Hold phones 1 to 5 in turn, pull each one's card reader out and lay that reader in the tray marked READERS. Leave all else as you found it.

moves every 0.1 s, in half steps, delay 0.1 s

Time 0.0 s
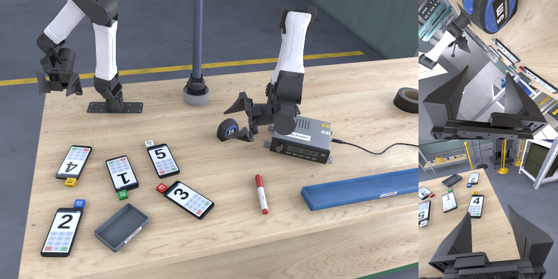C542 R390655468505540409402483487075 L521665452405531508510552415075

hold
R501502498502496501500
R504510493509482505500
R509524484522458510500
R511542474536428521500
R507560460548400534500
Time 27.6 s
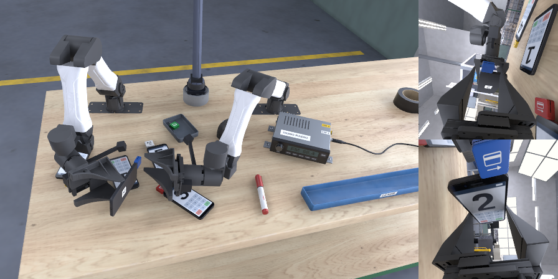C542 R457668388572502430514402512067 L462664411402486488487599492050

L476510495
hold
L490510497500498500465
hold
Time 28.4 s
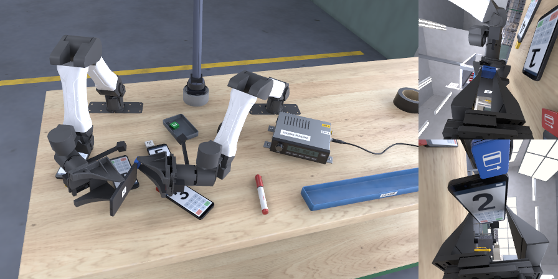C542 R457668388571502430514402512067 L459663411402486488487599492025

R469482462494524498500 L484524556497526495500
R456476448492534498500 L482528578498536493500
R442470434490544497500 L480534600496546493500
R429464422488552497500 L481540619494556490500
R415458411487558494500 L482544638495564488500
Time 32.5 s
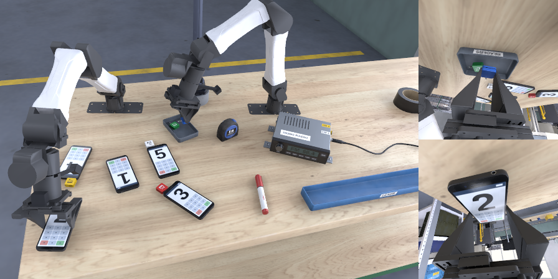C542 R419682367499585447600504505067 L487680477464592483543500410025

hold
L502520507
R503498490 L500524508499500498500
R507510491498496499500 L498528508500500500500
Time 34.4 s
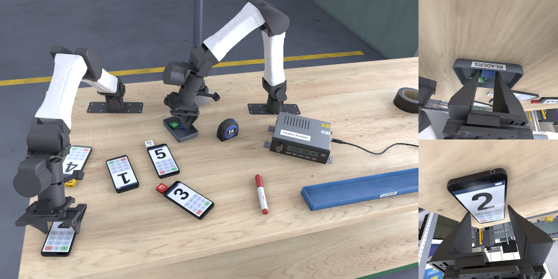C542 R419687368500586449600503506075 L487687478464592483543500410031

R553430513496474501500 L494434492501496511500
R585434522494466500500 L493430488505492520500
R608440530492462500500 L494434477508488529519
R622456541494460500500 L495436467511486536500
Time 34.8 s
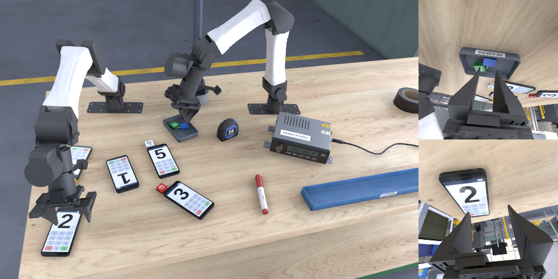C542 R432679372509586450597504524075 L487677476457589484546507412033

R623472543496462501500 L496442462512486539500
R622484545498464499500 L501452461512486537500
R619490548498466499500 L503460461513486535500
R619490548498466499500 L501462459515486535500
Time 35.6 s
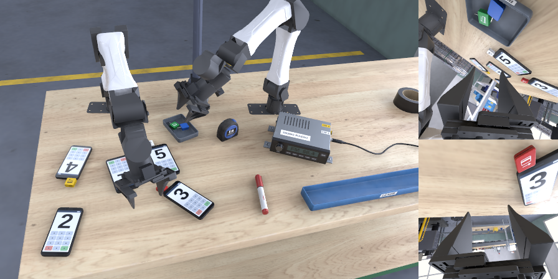C542 R477677388530586458577504563075 L485662460424563485550542424050

R624518539498462499500 L501478461514488537500
R607530534499464502500 L502488469514488531500
R584536528501468502500 L502498478512490524500
R554540522503476503500 L501504488509494519500
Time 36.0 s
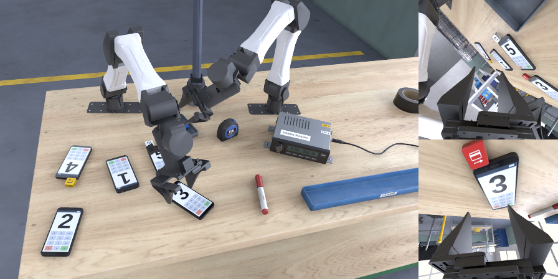C542 R496681395537586465562505579075 L485659453414548483545558432050

R531536517503484503500 L502508494507496512500
R516524509502490501500 L502512499507498506500
R508514502
hold
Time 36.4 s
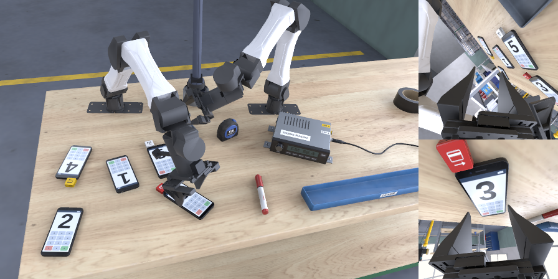C542 R500684396539586468556505582075 L485659452411543482543561434050

hold
R505512505500500500500
R507510506501502498500
R506518508
R504524509502502501500
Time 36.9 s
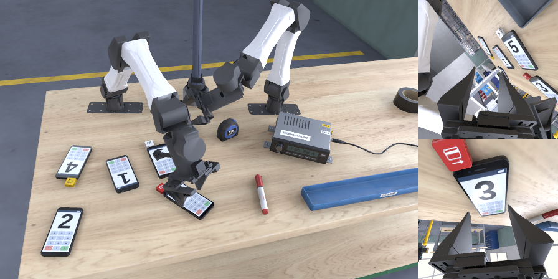C542 R501685397539586468557505582075 L485659452411543482543561434050

R504530507
R505534505501500502500
R503534505
R501532504
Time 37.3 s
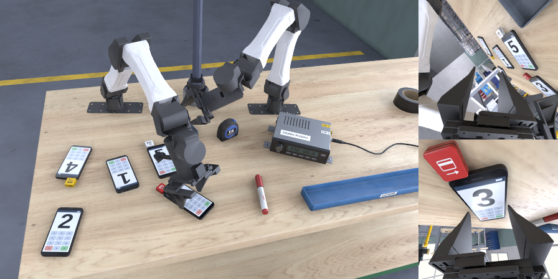C542 R501688397539586467557505582075 L485659452411543482543561434050

hold
hold
hold
R498524508503500503483
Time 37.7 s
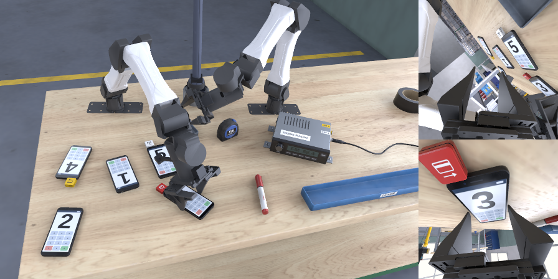C542 R501689397540586467557505582075 L485659452411543482543561434050

hold
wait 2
R498500499500500500490
R499460489495502495500
R500436485496502486500
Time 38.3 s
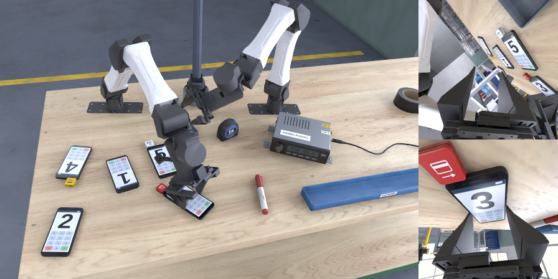C542 R501689397540586467557504582067 L485659452411543482543561434050

R496428486498506477500
R489418480501508467500
R481408478501510459500
R474408480505510454500 L502510501505498504500
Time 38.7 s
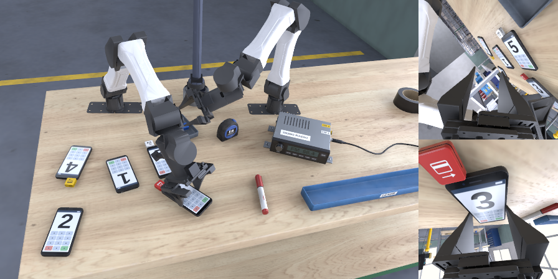C542 R498682396551581470560491579067 L485659452411543482543561434050

R468418487507508454500 L501512496507496506500
R463430490511506455500 L496512486511494513500
R460436493512506458500 L489510472512492522500
R457436492513508456500 L485510458515490529500
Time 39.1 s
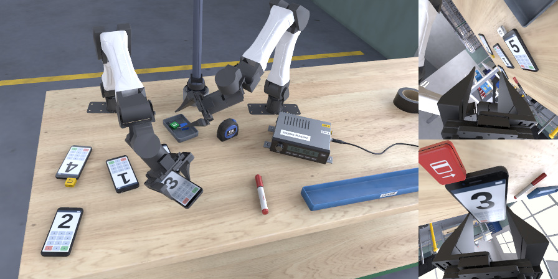C542 R491672394568568474560469574067 L484659450409536480540568438050

R457434492511508455500 L479512450514488531500
R457430490509508455500 L471508440515488535500
R457428490509508455500 L467502433514486537500
R455428491509506455500 L465500426514486537500
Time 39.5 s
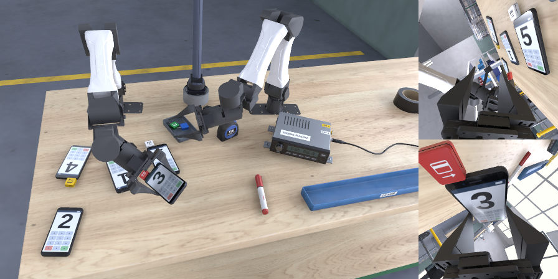C542 R482665392582552475554447566067 L478660439405517474528580447050

R452432495511506455500 L462496421512486537500
R452434495510506457500 L458496422512486537500
R452434495510506457500 L453500431512488537500
R452434495510506457500 L450502436514490537500
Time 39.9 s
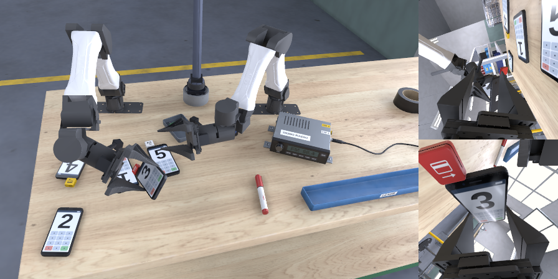C542 R472658390591532474542429556067 L470660426406497467512589456050

R451434497510506457500 L450504436514488537500
R451442498510508457500 L450502442515488535500
R451454497512508458500 L450502455512490530500
R457460498513508462500 L455500467510494522500
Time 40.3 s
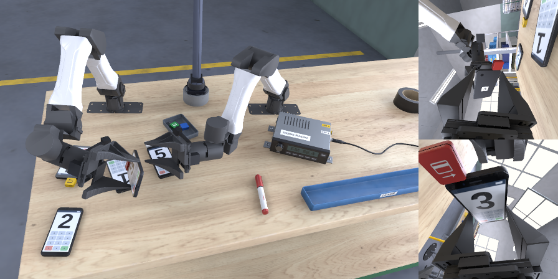C542 R464653388594514469528416547067 L463659415410481460497593463050

R465464498509504467500 L463502477
R475478501508504473500 L473502486
R483494501510504480500
R489502501508504486500
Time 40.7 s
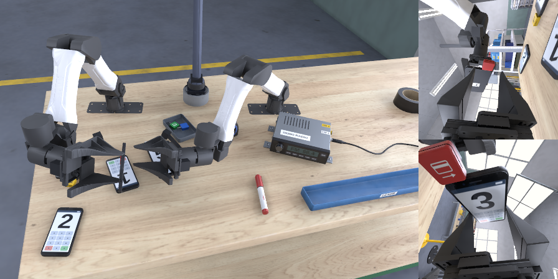C542 R458646387593495464511410541067 L457658412413476458491593465050

hold
R494502498
hold
hold
L483510493502498499500
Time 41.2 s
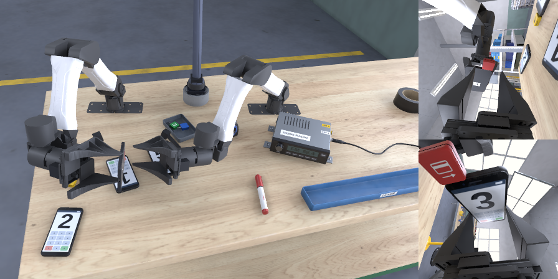C542 R458647388593493464509409540067 L457658412413476458491593465050

L474506489501498498500
L467504484
L467504484
L472506488
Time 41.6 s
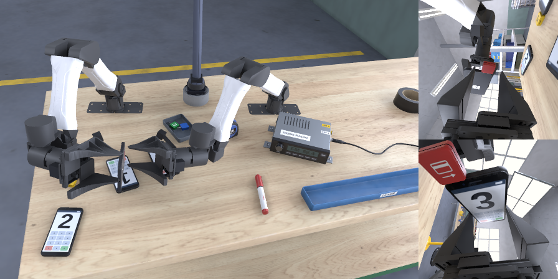C542 R458647388593493464509409540067 L453657410413475458491593465050

L479508492
L487510494
L491512495501498498465
hold
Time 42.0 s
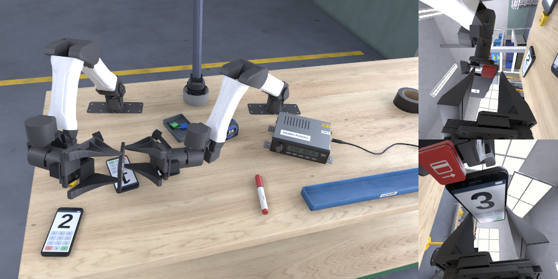C542 R458647388593493464509409540067 L451656409413475457491593465037

hold
L494512498501500498500
R493500494501504498500 L491516504501502498500
R490488478497514497500 L476532535502514492500
R484474460491524495500 L462550568506528487500
R480462446485534494500 L451566598509540484500
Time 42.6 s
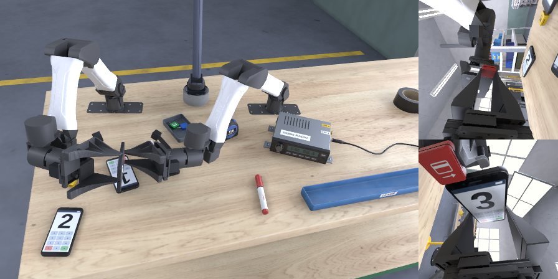C542 R458646387593493464509409540067 L450657409412476458491593464025

R473450432482542491500 L441582627510552480500
R468440420478548490500 L436594652511562476500
R464430413474554489500 L432606674512570472500
R467428426474546490500 L438604669514566473500
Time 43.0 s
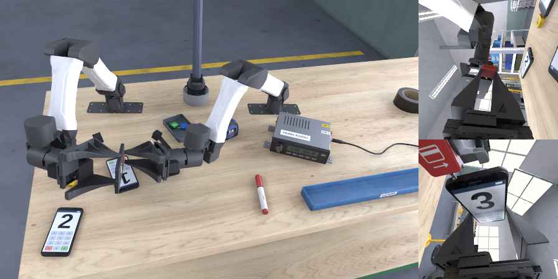C542 R456644381588490453512410542067 L447660417407480470490594466025

R476438454477532493500 L466578619512546480500
R483448472 L496544551
R489454487484510498500 L506524514504508495500
R493458494 L506518500
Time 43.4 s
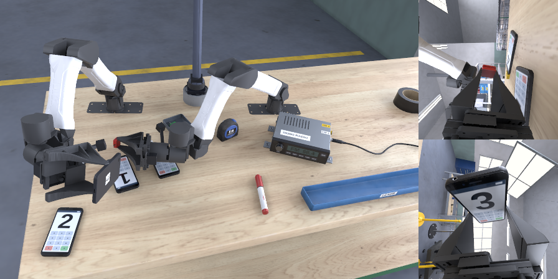C542 R452640374579484440516412545067 L440670438401489494491596473025

hold
R495464496487504501500 L507516498502500494500
R504464499488500507500 L508506500496502493500
R512466501486496513500 L509496505491504489500
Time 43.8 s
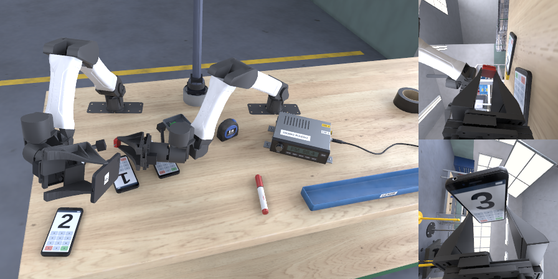C542 R453640374579483441516413546067 L440671438401490495492596473025

R519470505485492523500 L514488516486506484500
R531474509484488529500 L517480528481508480500
R542478514482486534500 L523476538475512476500
R547482517481486538500 L527480543475512472500
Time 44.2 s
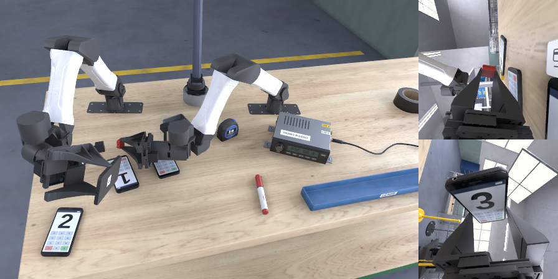C542 R456642374583494445526416548067 L442673442400503499503594466025

R548488520483486539500 L534488549473512470500
R548492520483488539500 L537494552476512468500
R548494520481488538500 L539500553476512466500
R550496520481488538500 L541500553476512466500
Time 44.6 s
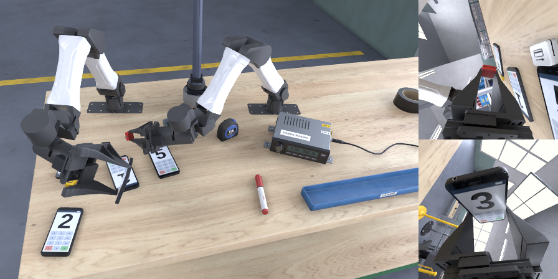C542 R465647378587514452542427554067 L448671449403523504517585450025

R552496523481486536500 L545500554476510466500
R554498523483486537500 L545498552476510468500
R554504522483486537500 L545498552474510468500
R555512520486486535500 L546498550474512468500
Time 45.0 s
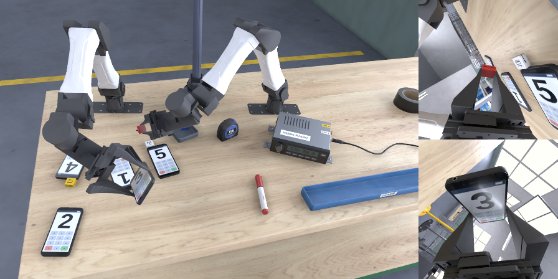C542 R474655382584534458554442561067 L456673458410544506531571437025

R555514518486486535500 L548498551476512468500
R554516515486486535500 L548500551476512468500
R554522515486486535500 L550502552476512468500
R555532518488488536500 L550504550474512468500
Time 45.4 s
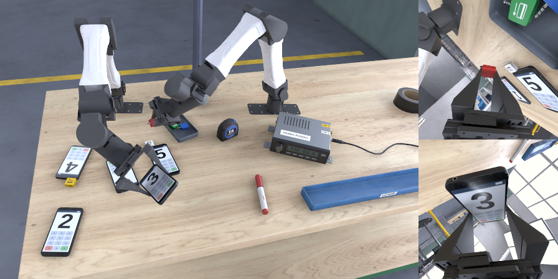C542 R483660387577551462561460569067 L464673467422562504538553425025

R555540520490488535500 L551504548476510468500
R553540519492488535500 L549504547476510468500
R551536517490486537500 L543502545476512468500
R550530514488486536500 L540500542473512470500
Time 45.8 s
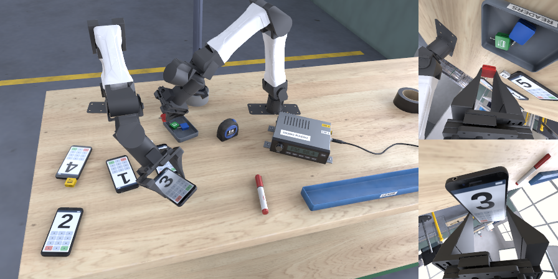C542 R492670391565568465563477574067 L473675476437577499542533415025

R548530514488486536500 L537506539473512470500
R544532513488488534500 L530510533475512470500
R537532508489490530500 L523514527478510473500
R527528506492490527500 L515514519481510478500
